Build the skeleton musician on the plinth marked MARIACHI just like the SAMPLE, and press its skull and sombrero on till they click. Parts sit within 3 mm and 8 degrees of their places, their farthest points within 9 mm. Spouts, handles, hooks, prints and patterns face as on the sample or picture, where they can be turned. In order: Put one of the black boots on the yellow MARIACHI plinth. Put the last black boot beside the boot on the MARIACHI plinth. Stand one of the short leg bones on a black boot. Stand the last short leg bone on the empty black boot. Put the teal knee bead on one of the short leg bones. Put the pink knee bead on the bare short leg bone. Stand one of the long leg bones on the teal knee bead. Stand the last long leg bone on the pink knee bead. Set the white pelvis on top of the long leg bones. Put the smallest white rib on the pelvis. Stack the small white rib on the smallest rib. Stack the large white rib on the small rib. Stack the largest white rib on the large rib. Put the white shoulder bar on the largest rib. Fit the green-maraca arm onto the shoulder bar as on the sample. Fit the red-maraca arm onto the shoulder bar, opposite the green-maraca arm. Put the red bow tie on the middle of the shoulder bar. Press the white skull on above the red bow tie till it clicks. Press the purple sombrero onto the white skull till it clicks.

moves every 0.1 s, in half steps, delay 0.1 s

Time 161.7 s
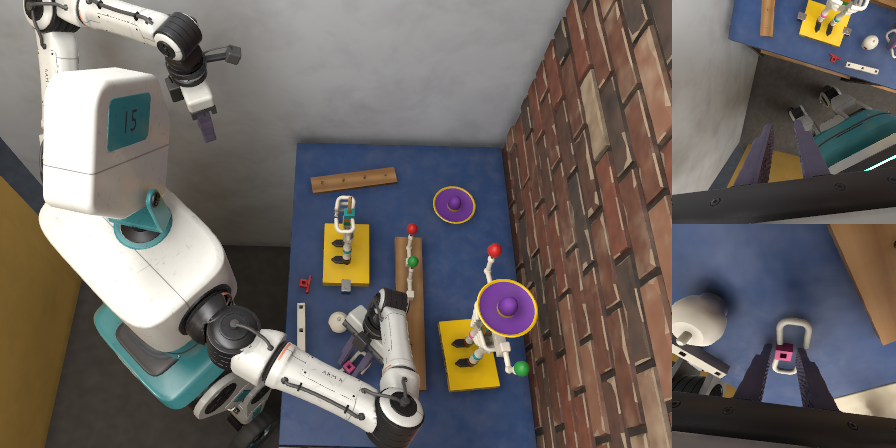C564 R513866334468590470569500427027e529767290 L438758431500600499539500408030e373708465

hold
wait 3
R500488500500496500500
R500476500500492500500
R502466500500482500500
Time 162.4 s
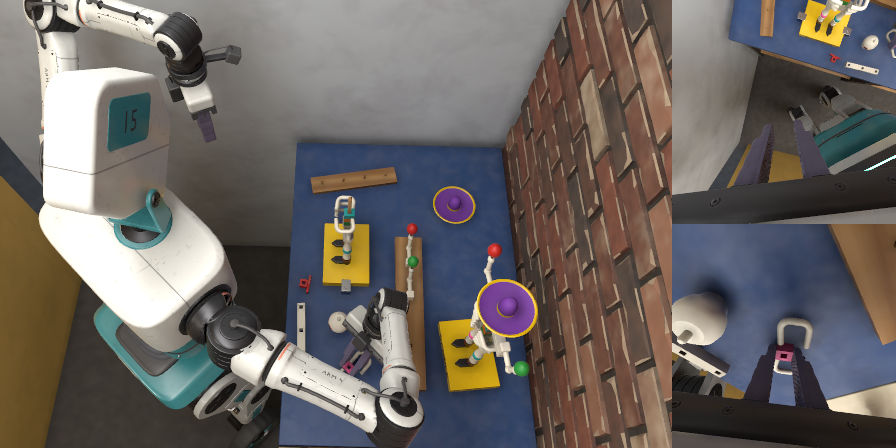C564 R513865334469590469569500428023e529767290 L438758431500600499539500408030e373708465

R504460500500472500500
R506456502500466500500
R506456504498464500500e507488510
R508456507498464500500e509488515
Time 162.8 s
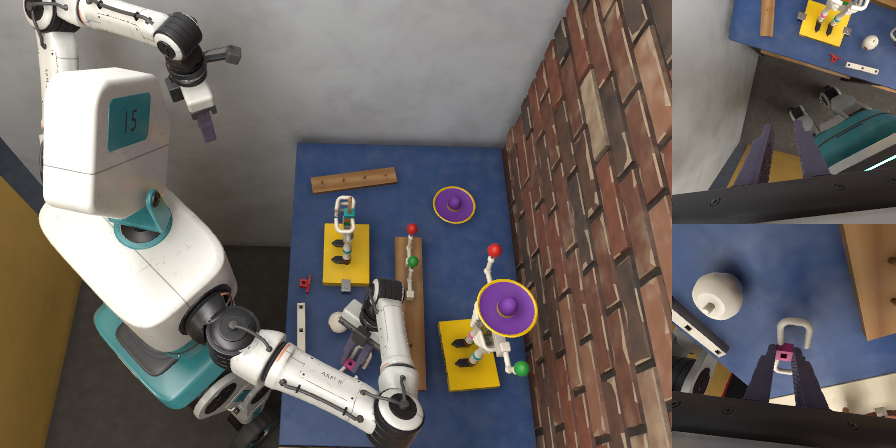C564 R514856334476590464584500445023e530765290 L438758431500600499539500408030e373708465

R508458507500464500500e507488516
R509460509500462500500e507490514
R509460511498462500500e511486519
R509462513498464500500
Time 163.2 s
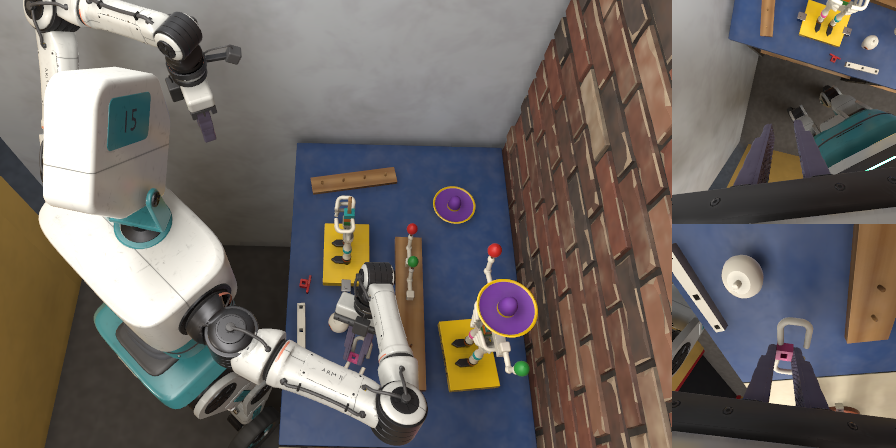C564 R516848336487590459595499467023e531763293 L438758431500600499539500408030e373707465

R511462515500464500500
R511464515500464502500
R511466515498464502500
R511466517498464500500
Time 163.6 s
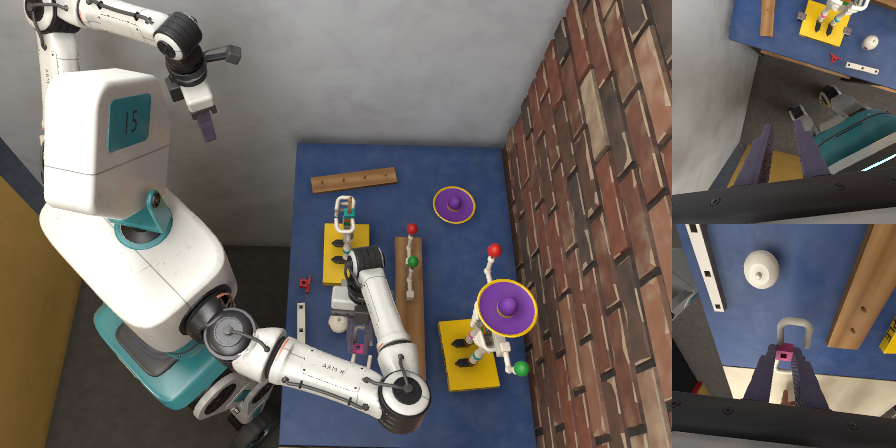C564 R518839339498590457600500495023e532760297 L438758431500600499539500408030e373708464

R511466519500462500500
R511466519500462500500
R511466519500464500500
R511468521500464500500
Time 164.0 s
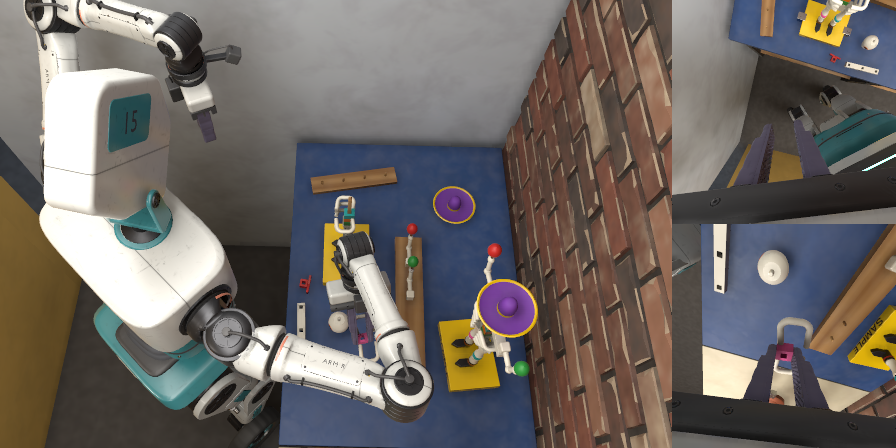C564 R521831344512590458596500527023e534757301 L438758431500600499539500408030e373708464

R511470521500464500500
R511470521500464498500
R509470523500464498500e503476514
R509470523500464500500e501468510
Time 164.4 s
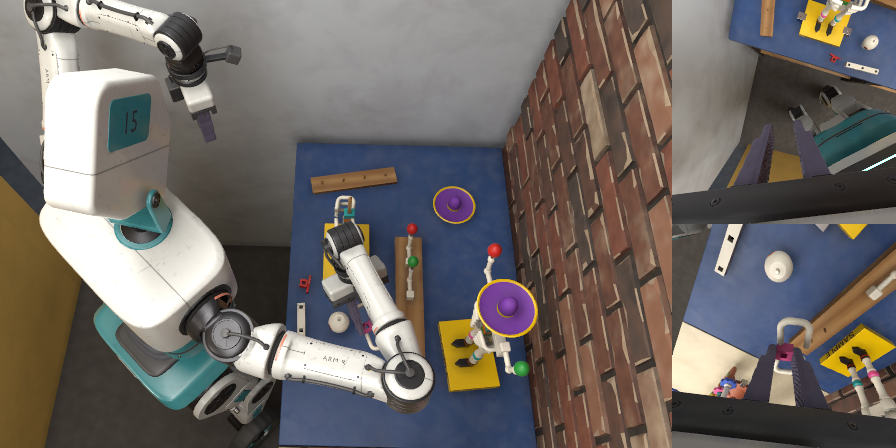C564 R523824348524590463585499552023e535754304 L438758431500600499539500408030e373708464

R509470523500462500500e498470506
R509470523500462500500e496468504
R507470524500464500500e496470502
R508470526500464500500e496478502
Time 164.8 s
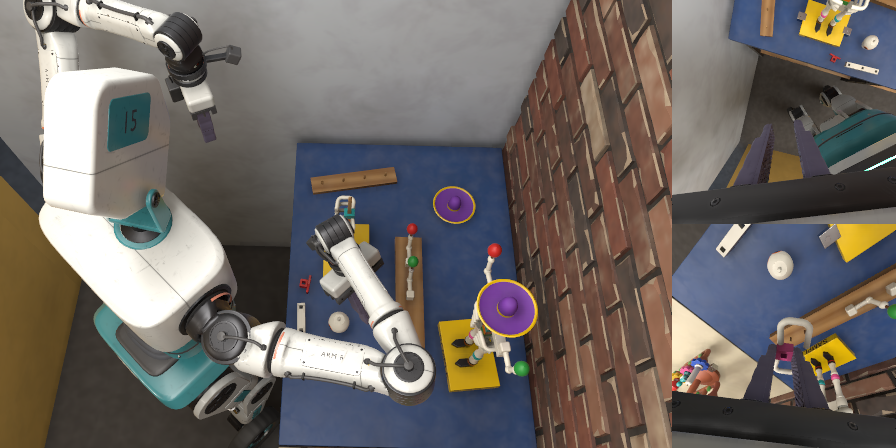C564 R525817354533590471567499574023e534747305 L438758431500600499539500408030e373708465

R508472526500464500500
R508472526500464500500
R506472528500464500500
R506472528500464500500
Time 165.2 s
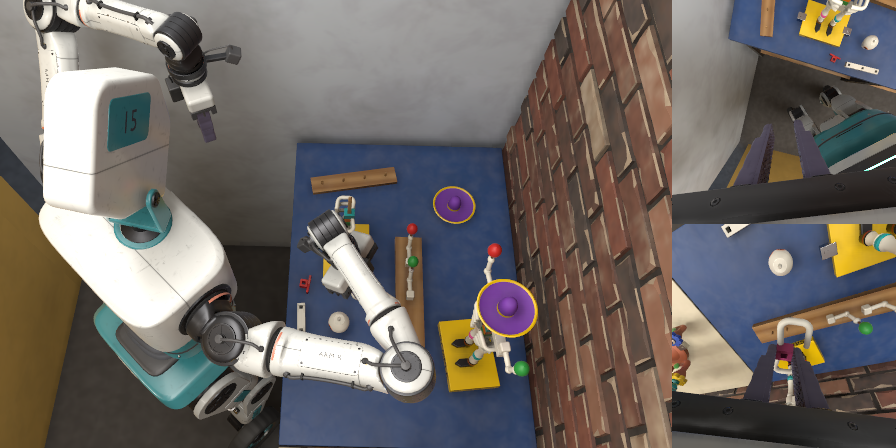C564 R527811359540590481544499590023e533744305 L438758431500600499539500408030e373708465

R506472528500462500500
R506470528500462500500
R504472526500464500500
R502472528500464498500
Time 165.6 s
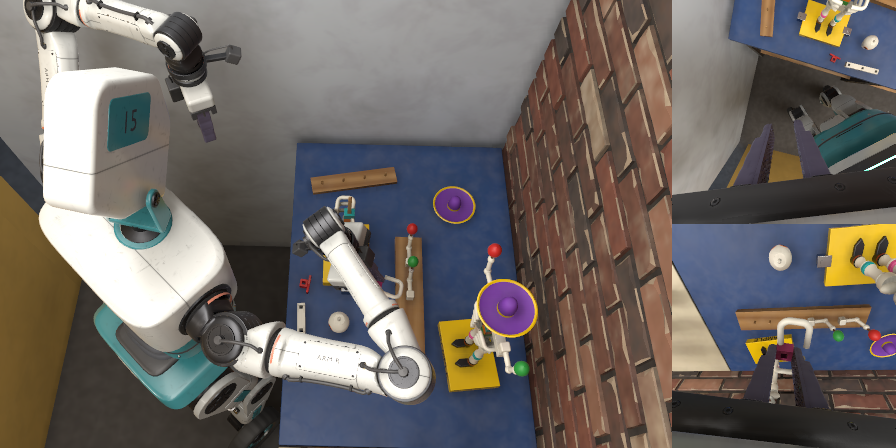C564 R528805365543590492520499598023e533743303 L438758431500600499539500408030e373708465

R502472528500464498500
R500470528500464500500
R500472528500462500500e493492484
R500472528500462500500e491490489
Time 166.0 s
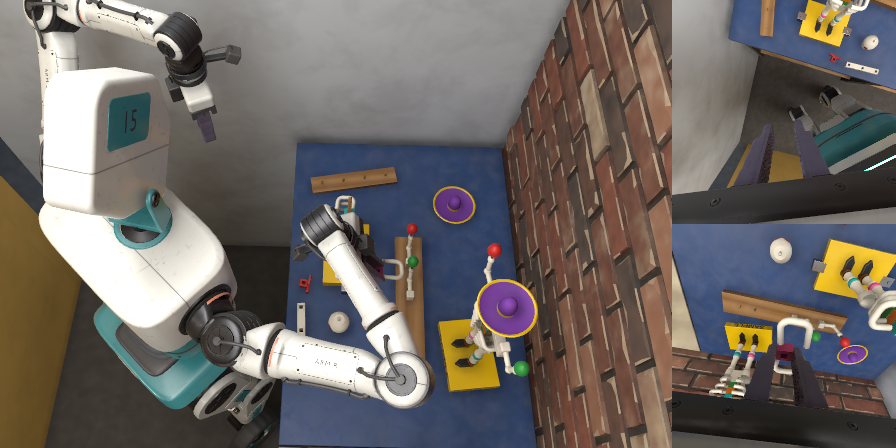C564 R528798372544590505489499599023e531742300 L438758431500600499539500408030e373708465

R498472530500464500500
R496472530500464500500
R496472530500464500500
R494472530500462500500
